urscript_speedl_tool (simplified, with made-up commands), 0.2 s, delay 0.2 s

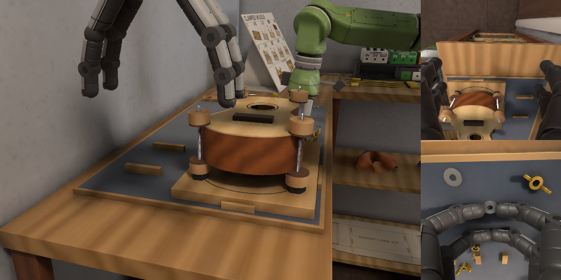R 208 284 853, -9 100 3, -30 0 -96, 11, tips 18 -14 130, 18 13 131, -18 6 130, -18 -6 130. L -48 73 361, 0 100 0, -95 0 30, 126, tips 18 71 147, 18 -71 147, -18 -71 147, -18 71 147. Base. Camera 293, 0 34 94, 100 0 0

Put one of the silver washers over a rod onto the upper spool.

right: speedl(in_tool([-0.006, 0.004, -0.032, 0.00, 0.00, 0.00]), a=5)
right: rq_move(255)
right: set_thumb([0.000, 0.000, 0.000])
right: set_index([0.000, 0.000, 0.000])
right: set_middle([0.000, 0.000, 0.000])
right: set_ring([0.000, 0.000, 0.000])
left: speedl(in_tool([0.000, 0.000, 0.000, 0.00, 0.00, 0.00]), a=5)
left: rq_move(1)
left: set_thumb([0.000, 0.000, 0.000])
left: set_index([0.000, 0.000, 0.000])
left: set_middle([0.000, 0.000, 0.000])
left: set_ring([0.000, 0.000, 0.000])
set_base([0.000, 0.000, 0.00])
